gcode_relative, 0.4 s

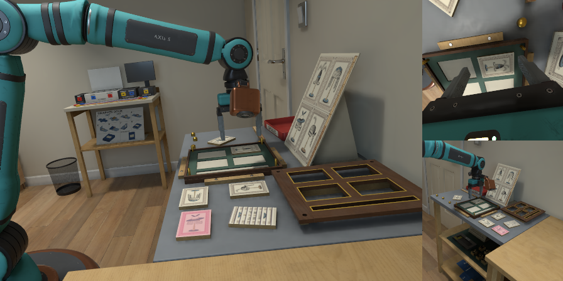R 751 237 61, 0 0 -100, 97 23 0, 95. Camera 801 -584 293, -16 95 -28, 99 13 -11

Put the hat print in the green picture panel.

G91 G1 X-50.8 Y88.2 Z-1.6 A0.2 B-0.1 C28.0 S95.1
